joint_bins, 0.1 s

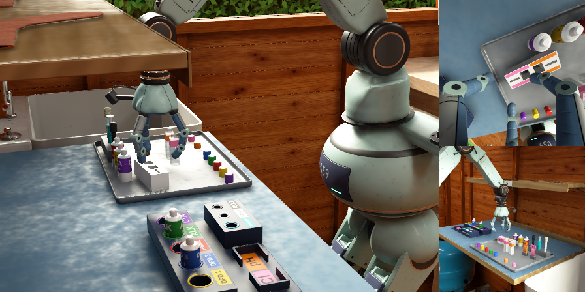R joints -1 27 103 0 40 141, 495 12 91, 5 0 -100, -75 -66 -3, 69, tips 0 -43 147, 37 21 146, -37 21 146. Torso joints 286. Base. Camera 718 1226 512, -27 -91 -32, -96 29 -1

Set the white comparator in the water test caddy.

133 129 128 130 128 147 125 128 128 128 128 128 128 128 128 128 128 128 128 128
